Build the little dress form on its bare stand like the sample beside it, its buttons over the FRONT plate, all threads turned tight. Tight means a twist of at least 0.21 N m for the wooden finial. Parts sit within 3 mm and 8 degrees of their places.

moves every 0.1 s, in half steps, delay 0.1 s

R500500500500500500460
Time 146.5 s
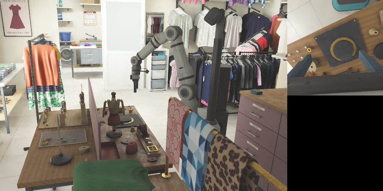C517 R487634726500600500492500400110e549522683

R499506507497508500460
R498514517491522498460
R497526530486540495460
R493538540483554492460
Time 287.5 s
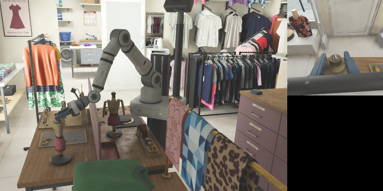C517 R381630568415542469466500594040e465527623

hold
R516482506
R530468511499502499489
R540458512491508495500
R540462512481516491500
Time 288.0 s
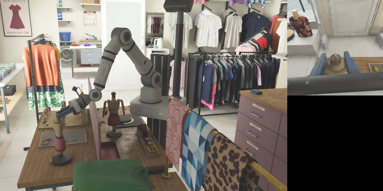C517 R385625570415542470467501594040e470522626

R530478506467530486500
R520496499457540479500
R513508495451546477500
R511510494450548478500
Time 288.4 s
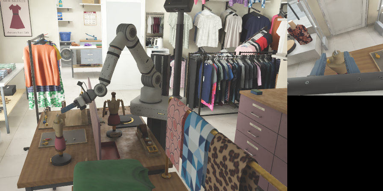C517 R391622570414546478490528596035e475519625

R513512495448550480500
R514512494448550480500
R512514492448550480500
R512514492450550481500
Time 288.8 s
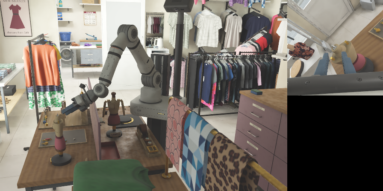C517 R394624569416553490528559576029e476521622

R514514494451550482500
R514514494451552482500
R514514494450554484500
R514514491450554484500
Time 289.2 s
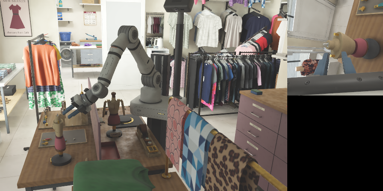C517 R396627568422562499558574535029e477522620

R514516491453554484500
R514514491454556485500
R512516492454558485500
R512516492457558485500
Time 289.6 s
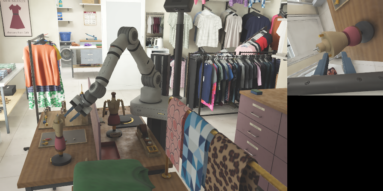C517 R399631566430572506570569483029e476524618

R512518492457558485500
R512516490457558485500
R512518490458560486500
R514518488460562485500
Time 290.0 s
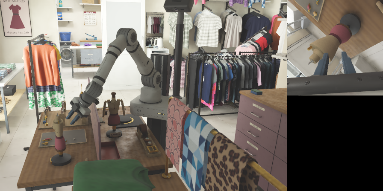C517 R402634564442581509559549436029e474526617

R514520488463562485500
R514520488464562483500
R514522488467564483500
R515524487468564484500
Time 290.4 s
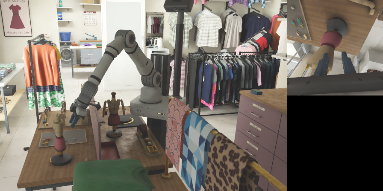C517 R405638562456589509527523406029e472528616

R515526487470564483500
R516528485471566481500
R516532485474566481500
R518538484477566481500
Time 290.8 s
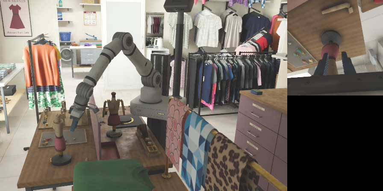C517 R408644559472596507481501402029e468532614

R521542484479568481500
R522548482482568481500
R525554482486568482500
R526562480491568481500
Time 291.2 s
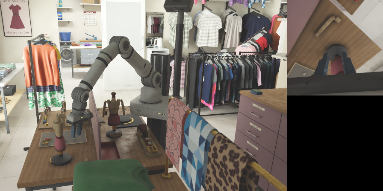C517 R412653555487599503437494422029e464539611

R529568480491566481500
R529572483493566480500
R528574487498562482500
R525574493501556484500
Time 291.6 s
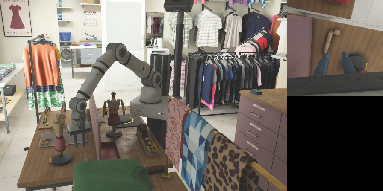C517 R418668551502600501408502461029e459549606

R518564501502540489500
R512548508502524491500
R506526508501512496500
hold
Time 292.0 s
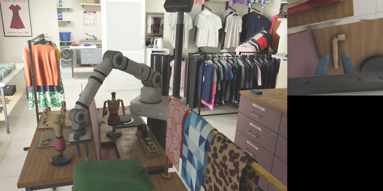C517 R422680551510599501402511486029e456557603

hold
hold
R499512504
R500528511
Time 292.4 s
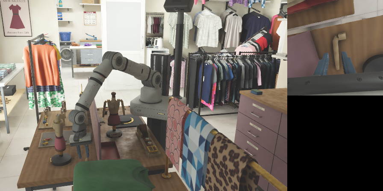C517 R422680552510599501401510487029e456557603

R501544517
R502548518
R502548518
R504544517
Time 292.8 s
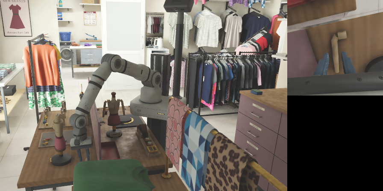C517 R422689555511599501401511486029e454562602

R503534514
R502524510
hold
hold
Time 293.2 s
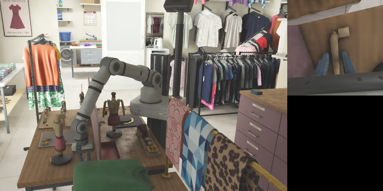C517 R422696557510599501401511486029e453565602

R500500500
R501500501500500500471
hold
hold
